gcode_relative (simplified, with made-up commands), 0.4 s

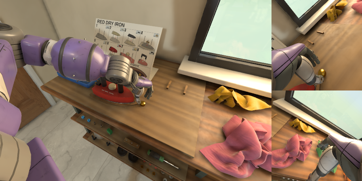R 462 -202 218, 0 0 -100, 100 0 0, 96, tips 15 -12 123, 21 106 124, 4 106 125, -13 107 122. L 482 275 55, 0 0 -100, -99 12 0, 36, tips 15 -21 125, 24 -72 125, 6 -72 125, -10 -40 66. Base. Head 41 43. Camera 175 54 458, 55 48 -68, 65 -76 0

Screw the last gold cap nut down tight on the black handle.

T2 G91 G1 X-0.4 Y0.0 Z-21.9 A0.0 B0.0 C0.0 S23.0
T2 M100 (thumb) 0.2 -7.8 0.0
T2 M100 (index) 0.4 6.1 -0.4
T2 M100 (middle) -0.4 7.9 0.1
